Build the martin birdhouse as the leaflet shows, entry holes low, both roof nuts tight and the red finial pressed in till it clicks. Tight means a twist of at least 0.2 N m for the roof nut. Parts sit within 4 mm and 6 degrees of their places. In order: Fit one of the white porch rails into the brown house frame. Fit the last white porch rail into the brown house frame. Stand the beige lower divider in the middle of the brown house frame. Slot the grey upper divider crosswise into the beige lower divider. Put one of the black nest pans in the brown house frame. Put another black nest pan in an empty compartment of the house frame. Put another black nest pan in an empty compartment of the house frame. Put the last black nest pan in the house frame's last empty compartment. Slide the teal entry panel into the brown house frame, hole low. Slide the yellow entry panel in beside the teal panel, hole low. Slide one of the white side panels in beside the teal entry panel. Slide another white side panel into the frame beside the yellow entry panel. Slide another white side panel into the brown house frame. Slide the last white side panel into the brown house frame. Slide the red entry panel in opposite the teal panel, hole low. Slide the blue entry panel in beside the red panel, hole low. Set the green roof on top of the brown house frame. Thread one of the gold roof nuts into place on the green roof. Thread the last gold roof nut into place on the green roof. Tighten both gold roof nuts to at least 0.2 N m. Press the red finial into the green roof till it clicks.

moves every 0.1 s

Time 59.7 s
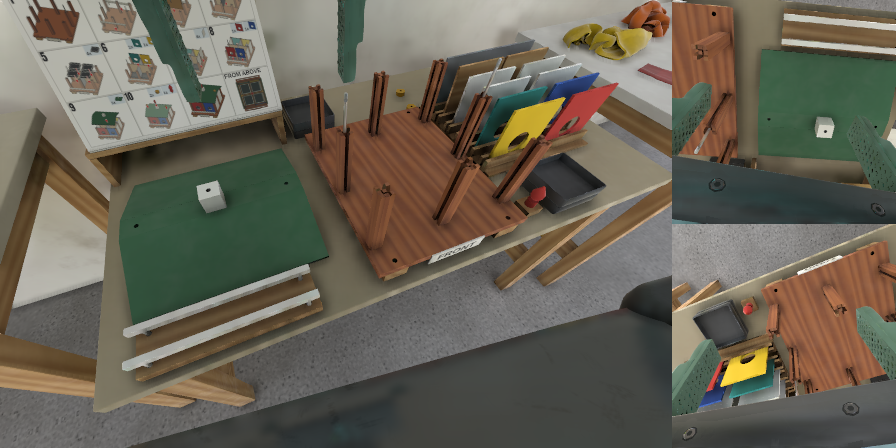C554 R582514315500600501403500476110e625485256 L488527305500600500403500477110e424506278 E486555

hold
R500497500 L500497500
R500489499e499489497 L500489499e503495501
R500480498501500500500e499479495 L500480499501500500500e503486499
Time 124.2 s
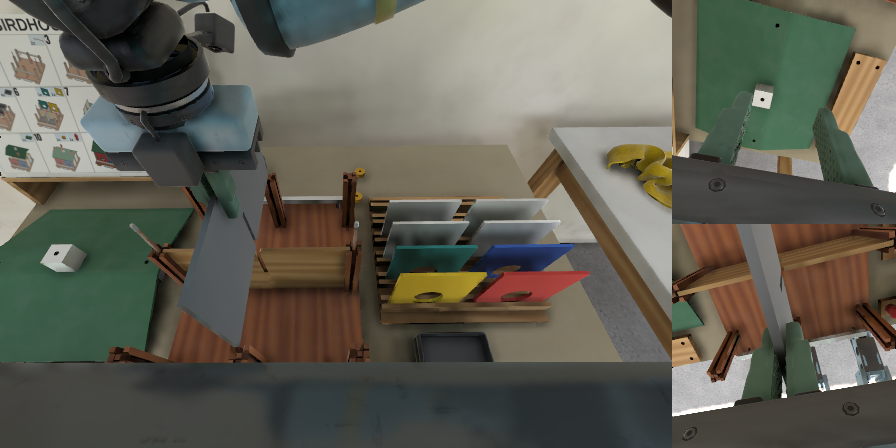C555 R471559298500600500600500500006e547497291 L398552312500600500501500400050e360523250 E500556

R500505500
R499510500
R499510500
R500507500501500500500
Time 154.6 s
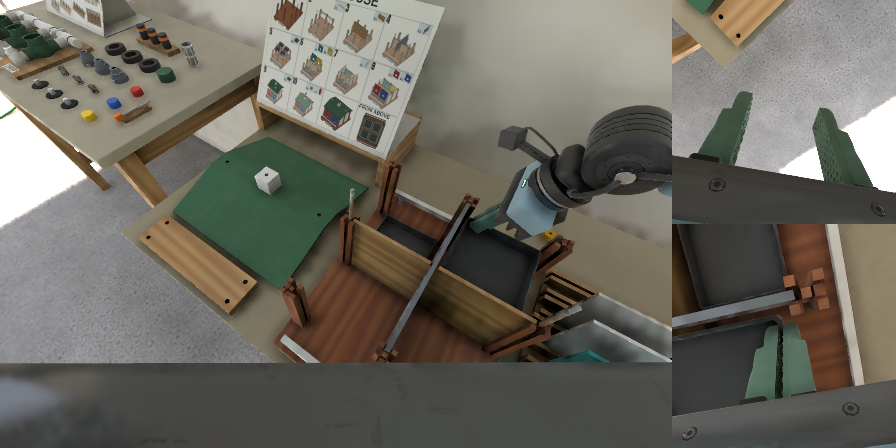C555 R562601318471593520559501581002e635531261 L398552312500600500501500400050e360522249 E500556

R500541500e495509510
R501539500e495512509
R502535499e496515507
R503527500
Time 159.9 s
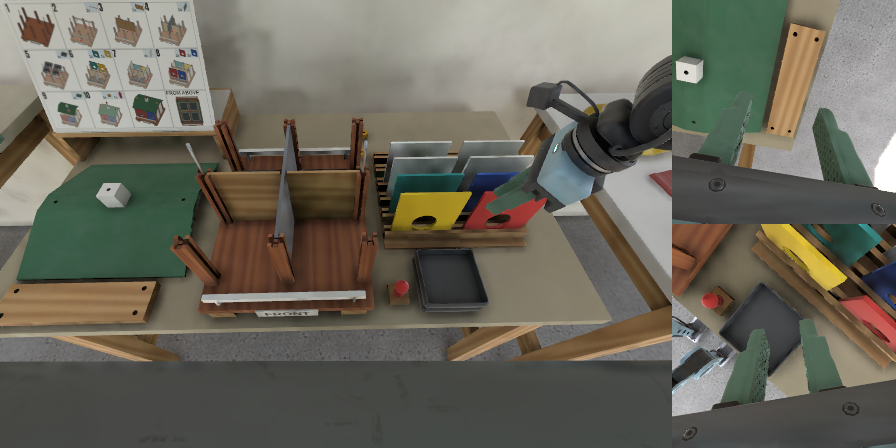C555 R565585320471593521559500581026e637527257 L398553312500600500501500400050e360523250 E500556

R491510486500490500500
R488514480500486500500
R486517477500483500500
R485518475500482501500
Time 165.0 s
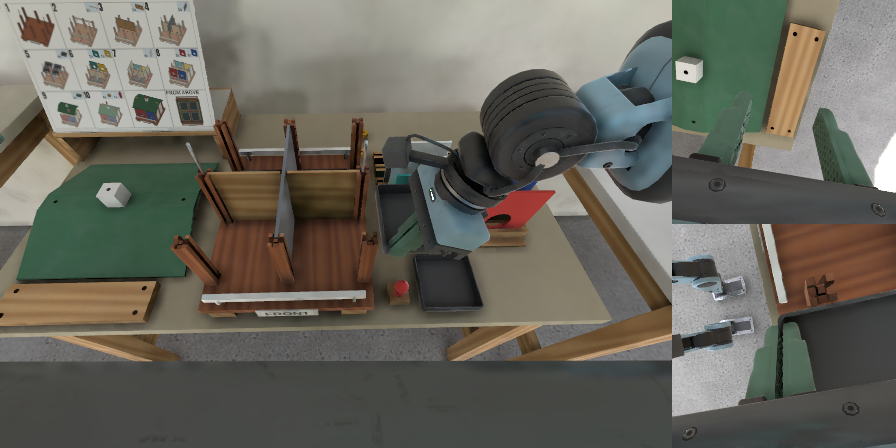C555 R520586301464593498499502600002e613520284 L398553312499600500501500400050e360523250 E500556

R449500509
R448500510e451496525
R448500510e450496521
R449500509501500500500e450498518
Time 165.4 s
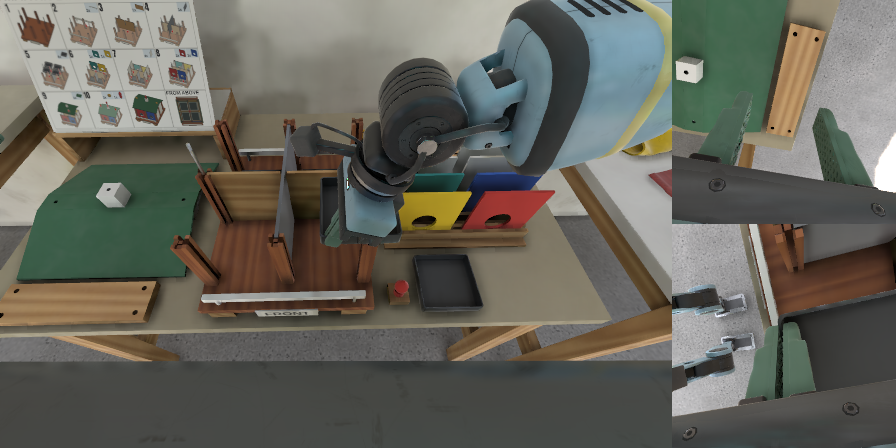C555 R497586305464593498500501600002e591518296 L398553312499600500501500400050e360523250 E500556

R449500509e450501513
R449500510
R449500510
R449501509
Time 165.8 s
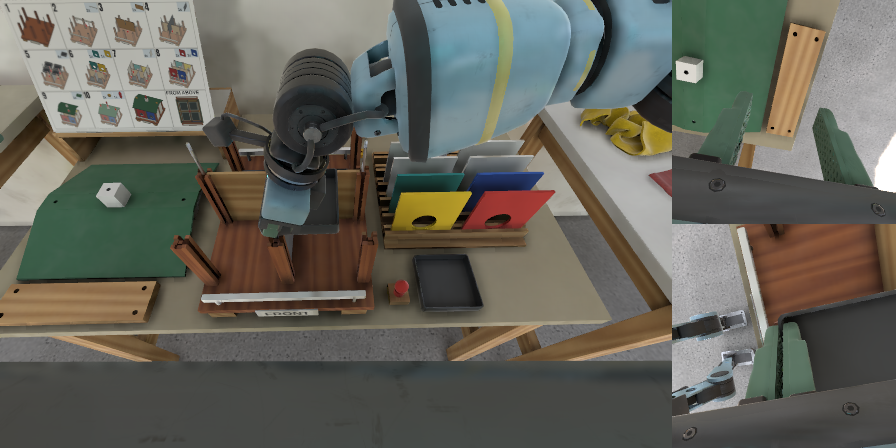C555 R477586309464593499499501600002e568520301 L398553312499600500501500400050e360523250 E500556

R451500509
R454499509
R461500508
R469500507
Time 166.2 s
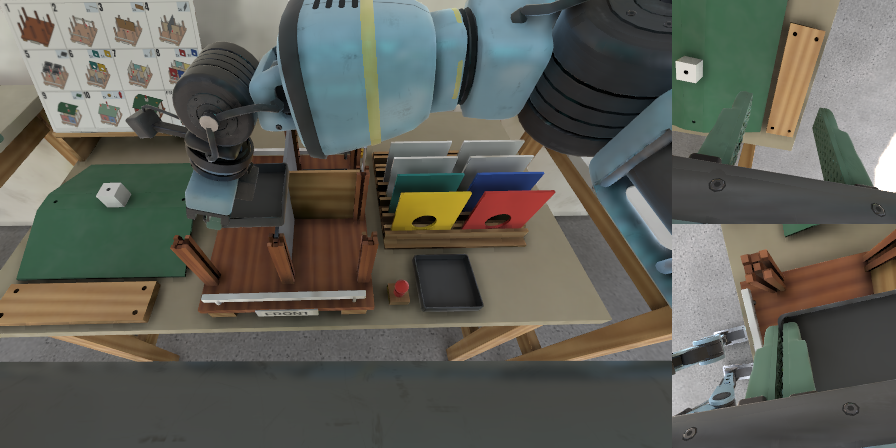C555 R454586313464593499499501600002e548524301 L398553312499600500501500400050e360523250 E500556

R483500505
hold
hold
hold
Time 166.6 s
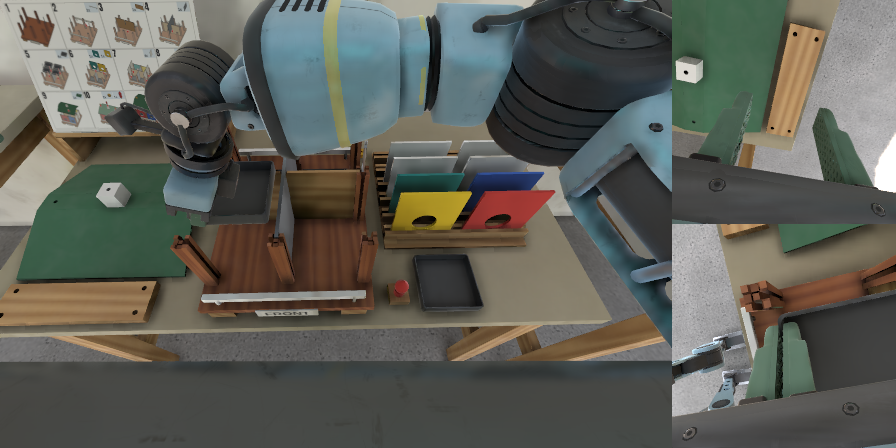C555 R449586314464593499499501600002e543525300 L398553312500600500501500400050e360523250 E500556

R501504500501500500500
R501509500
R500517500501500501500e500506501
R500524500e499509501
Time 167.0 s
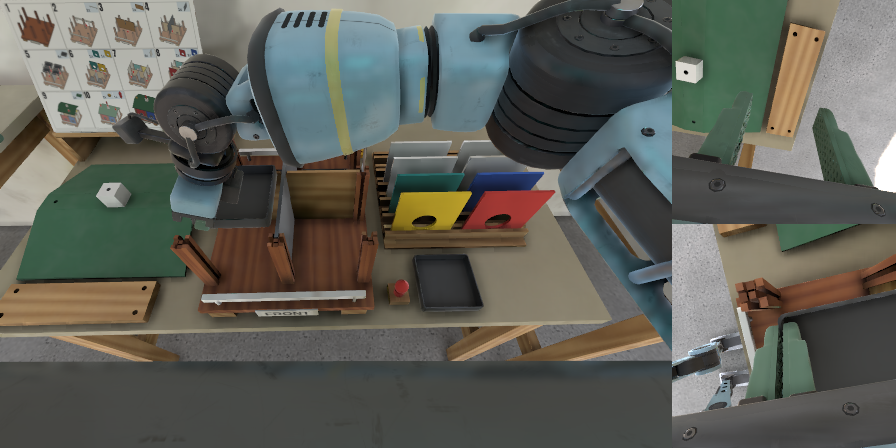C555 R450590315463593500499499600002e544527300 L398553312500600500501500400050e360523250 E500556

R500532500e497515501
R500537500
R500540500
R500541500
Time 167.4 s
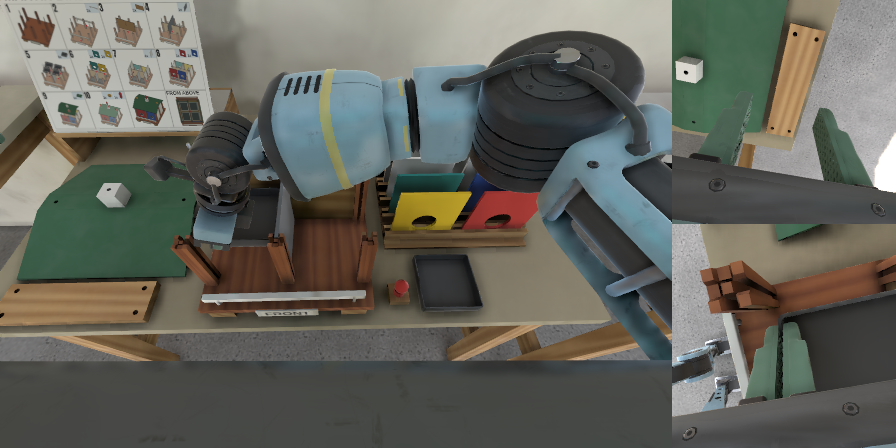C555 R450606315463593500499499600002e542535301 L398553312500600500501500400050e360523250 E500556

R500539499
R498534498
R497528497
R497521497
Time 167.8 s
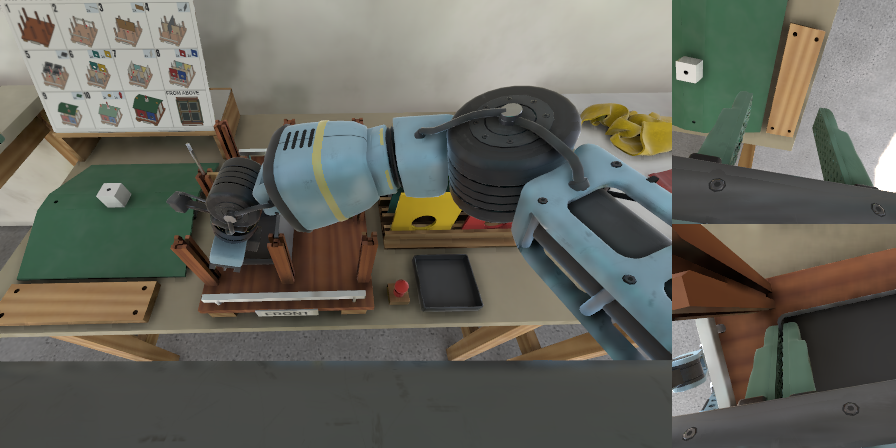C555 R449622314463593500499499600002e539545300 L398553312500600500501500400050e360523250 E500556

R498510499
R500503499
hold
hold
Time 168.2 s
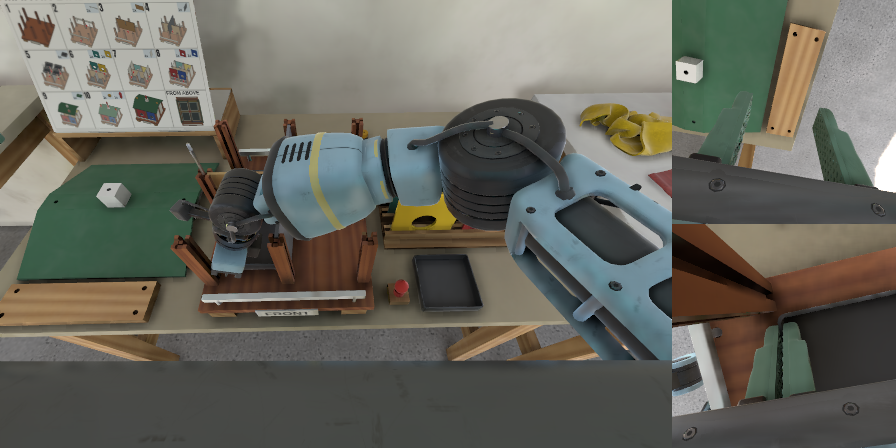C555 R449625314463593501499499600002e539547300 L398553312500600500501500400050e360523250 E500556

R500503500
R500507500501500500500
R500507500
R500505501501500500520
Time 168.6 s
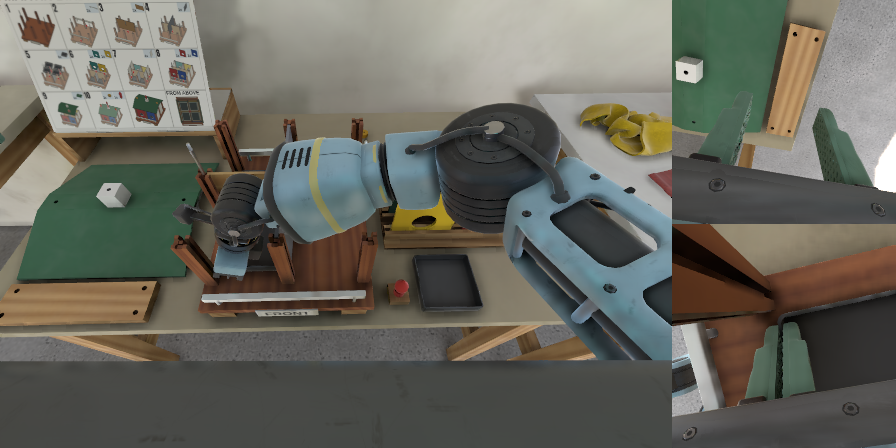C555 R449627314463593501499498600002e538548299 L398553312500600500501500400050e360523250 E500556

hold
hold
hold
R500498500
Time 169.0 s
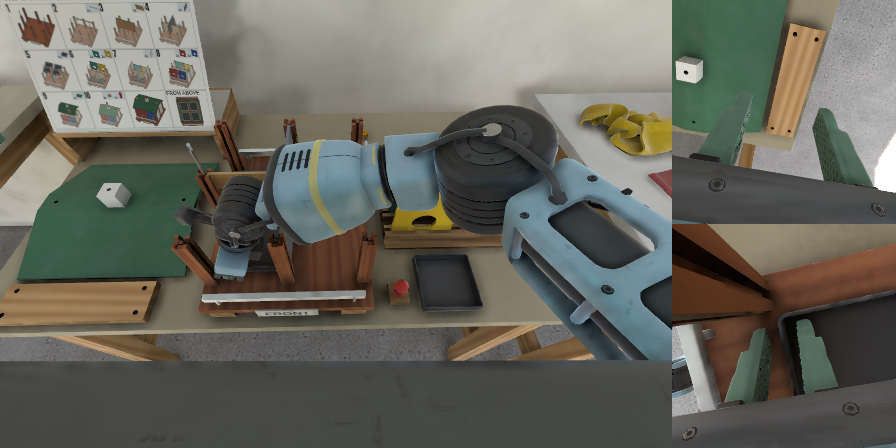C555 R449628314463593502499498600022e538548299 L398553312500600500501500400050e360523250 E500556

R500486500
R500472500
R500460500
R502454500e506469503
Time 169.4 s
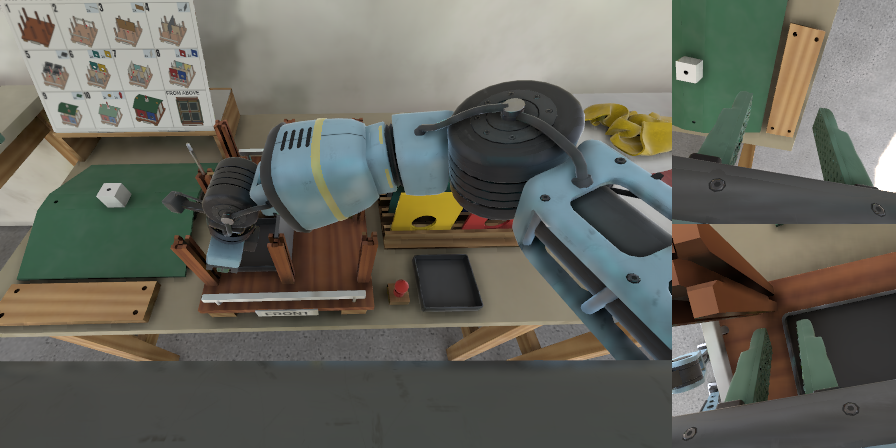C555 R449620314463593502499498600022e540541300 L398553312500600500501500400050e360523250 E500556

R506450500
R511451498
R521455497
R531461495
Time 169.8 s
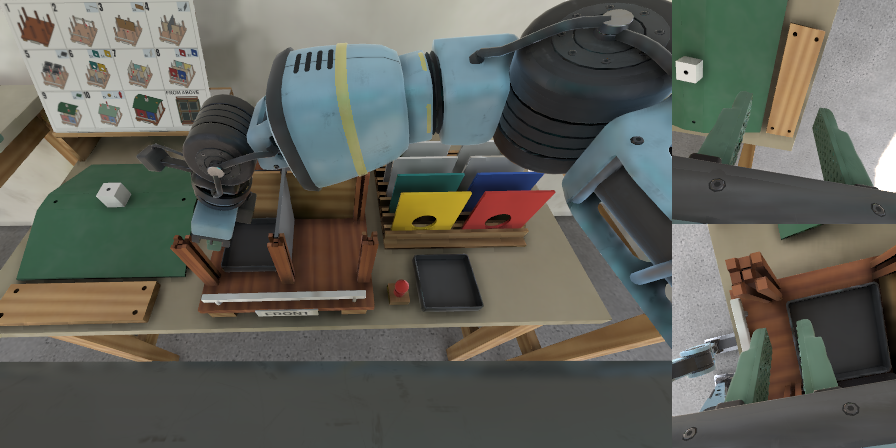C555 R454595313463593502499497600022e548527301 L398553312500600500501500400050e360523250 E500556

R540471494499500499500
R547481493
R550490492e549485498
R551496492499500500504
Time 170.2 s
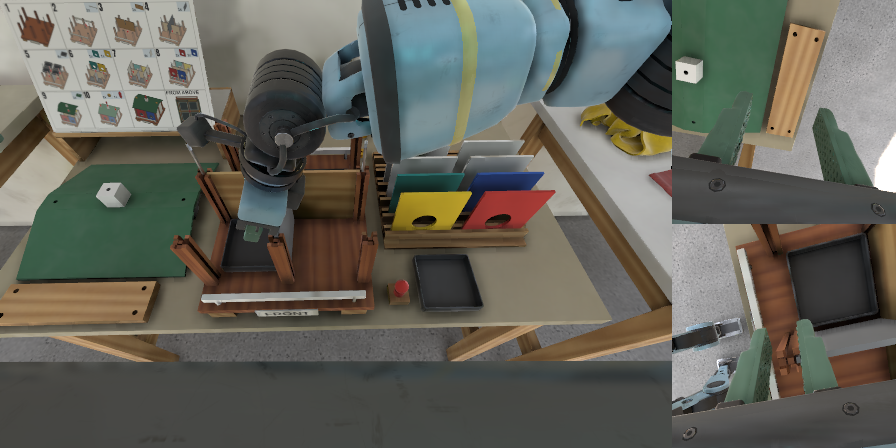C555 R473585309463593502500498600022e567518301 L398553312500600500501500400050e360523250 E500556

R552500491
R553501492
R553502492
R553501492e548500482
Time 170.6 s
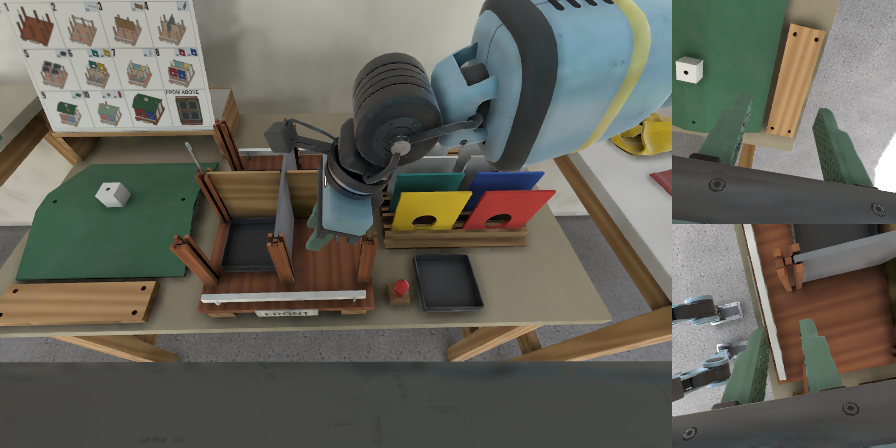C555 R496585305463593501500498600026e590517296 L398553312500600500501500400050e360523250 E500556

R553501492499500499500e547500478
R552501492e546504475
R553503491e549507470
R552501492
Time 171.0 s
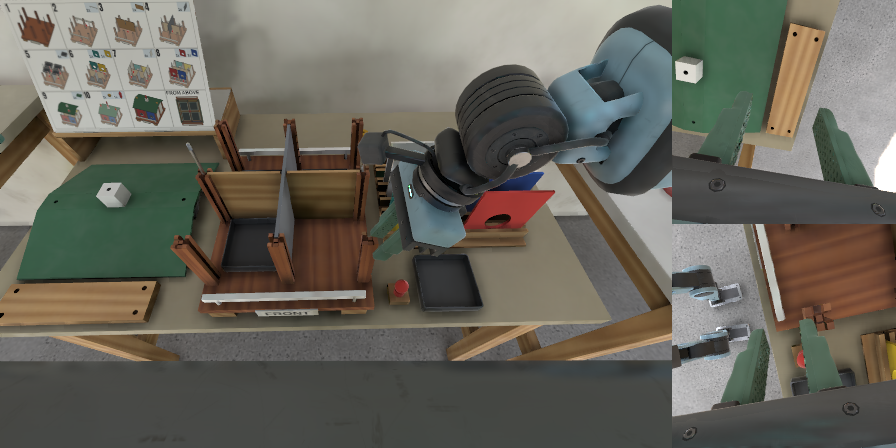C555 R519586301463593501500499600026e613519284 L398553312500600500501500400050e360523250 E500556

R551507491499500499500
R549514492
R544524493
R538533494e523519472
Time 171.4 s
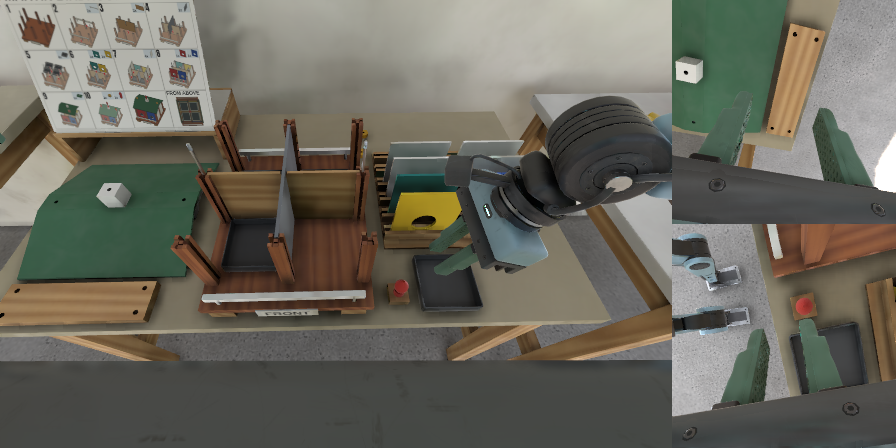C555 R540592297463593500500500600026e630527268 L398553312500600500501500400050e360523250 E500556

R528541495e514517482
R517547497
R509549499
R503547500
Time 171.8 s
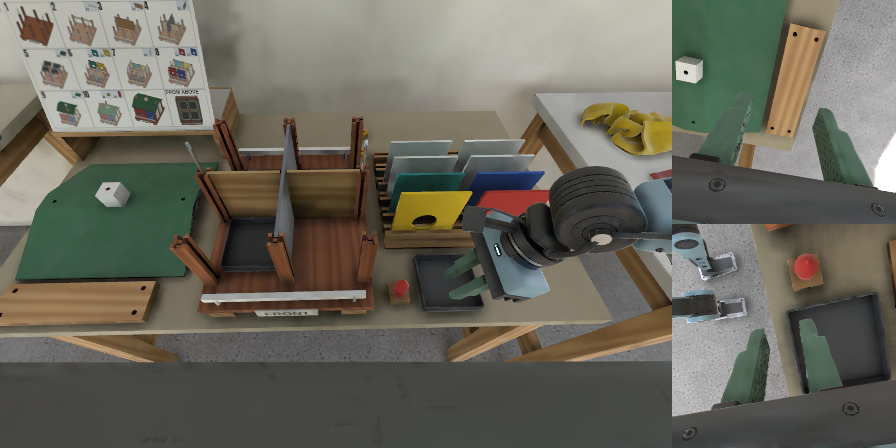C555 R549608295463593500500500600026e634535264 L398553312500600500501500400050e360523250 E500556

R501541500
R500531500
R500517499e496504505
R500505500500500500500
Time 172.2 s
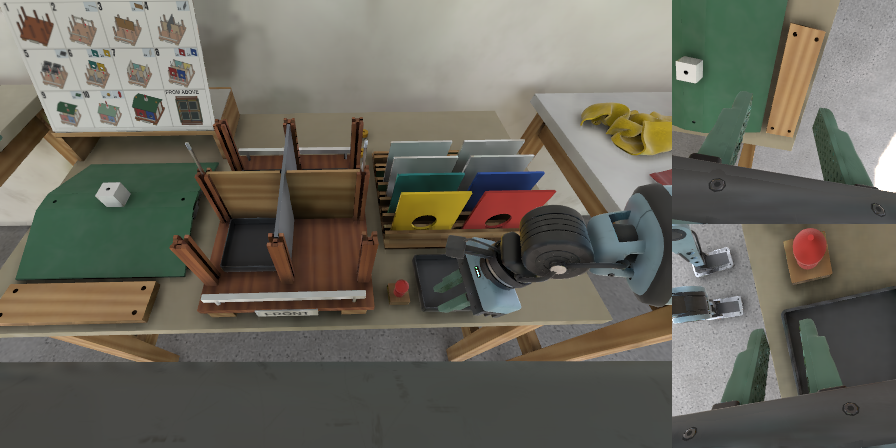C555 R549625295464593500500500600026e632541267 L398553312500600500501500400050e360523250 E500556

hold
hold
R499510498
R498520498
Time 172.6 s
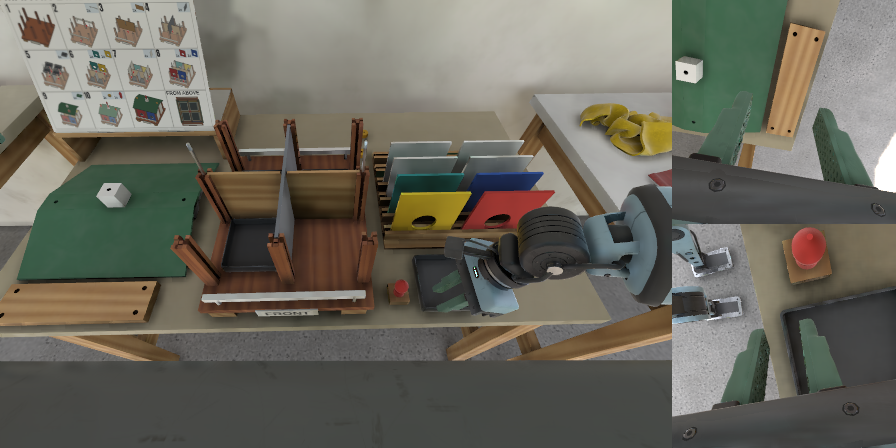C555 R549627295464593500500500600026e631542268 L398553312500600500501500400050e360523250 E500556

R498523498
R499521500
R500518500
R500513500
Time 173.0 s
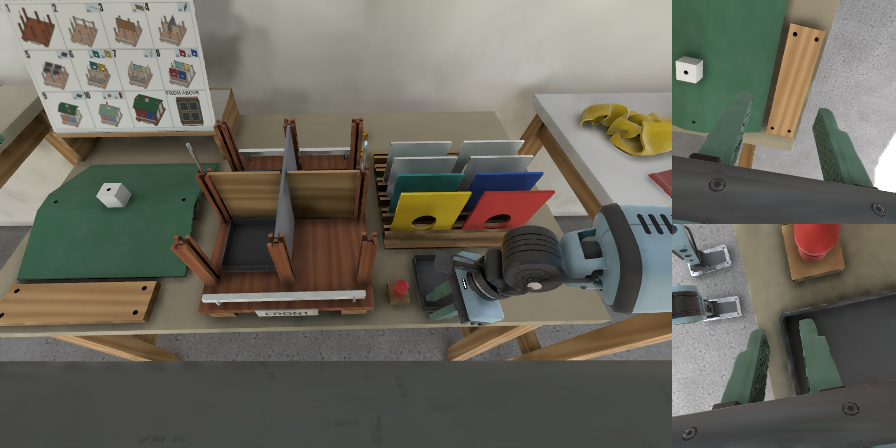C555 R549636295464593499500500600026e629546270 L398553312500600500501500400050e360523250 E500556

R500507500
hold
hold
R500500500500500500474
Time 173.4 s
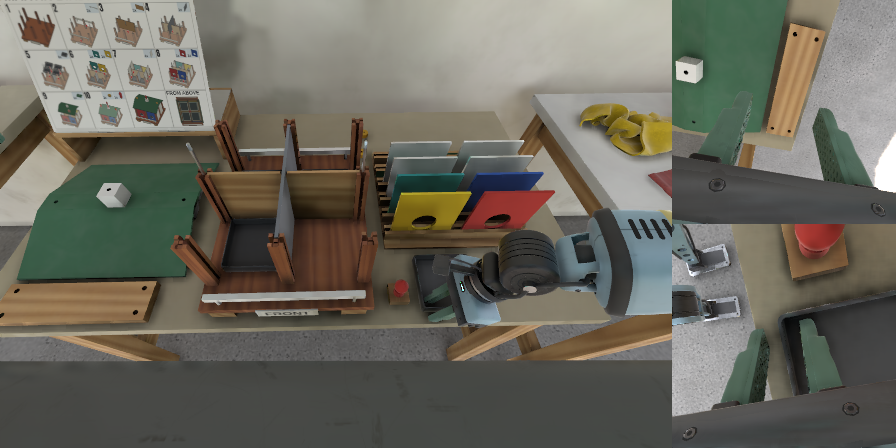C555 R549639295464593500500500600026e629547271 L398553312500600500501500400050e360523250 E500556

hold
hold
hold
R500497500
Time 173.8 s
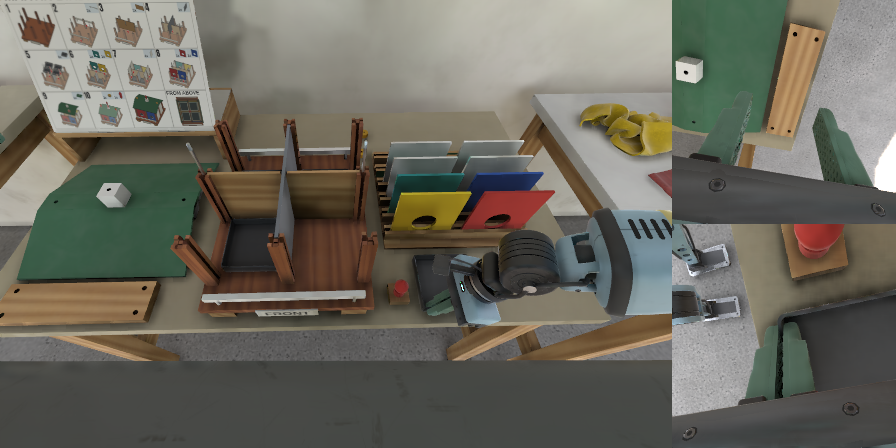C555 R549639295464593500500500600002e629548270 L398553312500600500501500400050e360523250 E500556

R500485500
R500471500e505484495
R501459501e507478492
R501453500500500499500e509478489
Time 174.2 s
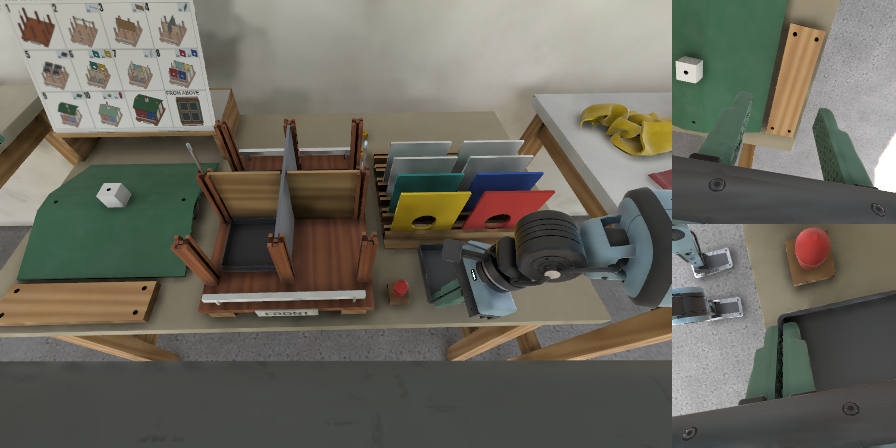C555 R549624295464593500500500600002e631541268 L398553312500600500501500400050e360523250 E500556

R501449500e508479488
R500449500e506480489
R500448501e504480490
R500448501e504480490
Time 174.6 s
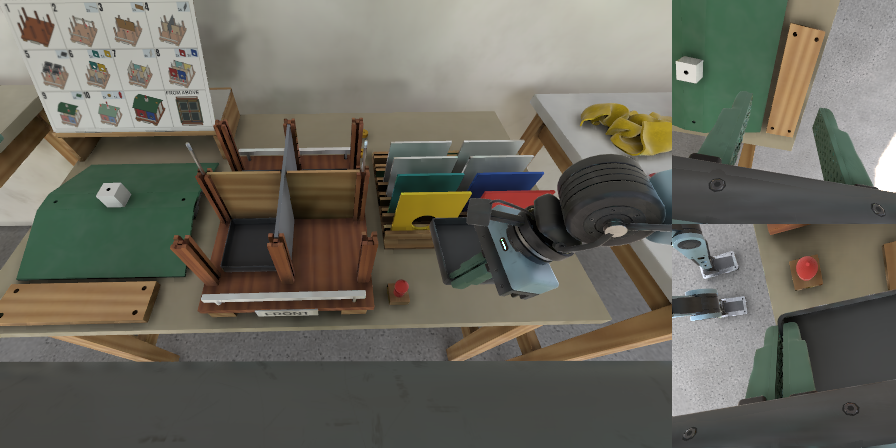C555 R549601295464593500500500600002e635532262 L398553312500600500501500400050e360523250 E500556

R500448500e503482492
R499448501e502482492
R495450502e496480499
R488453504
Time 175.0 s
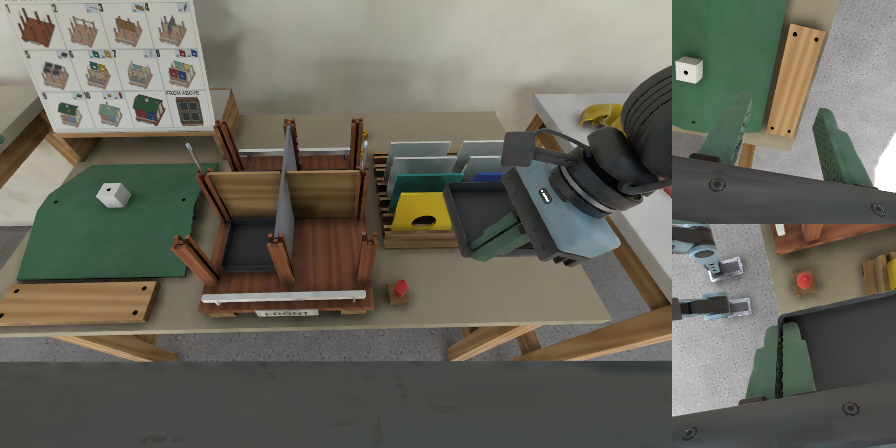C555 R547578295464593500499500600002e635523259 L398553312499600500501500400050e360522250 E500556

R472468508
R457483513
R450495515e459480542
R449499515501500500500e456482539
